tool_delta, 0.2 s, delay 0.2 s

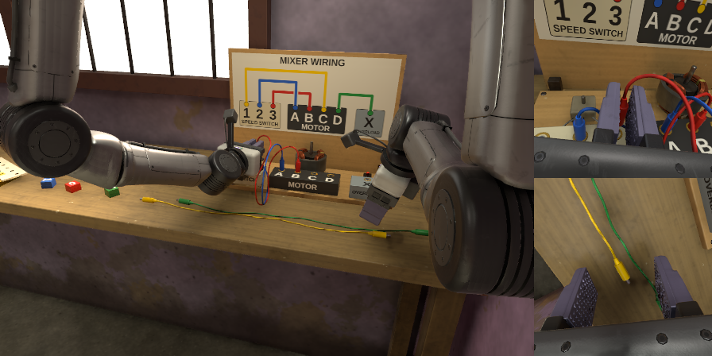R 210 349 625, -17 94 30, 51 -18 84, 60. L -26 324 858, 43 3 90, 90 5 -43, 11. Base. Camera 421, 0 43 91, 100 0 0

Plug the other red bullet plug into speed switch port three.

R500500500 L492499500506504495490 B500500500
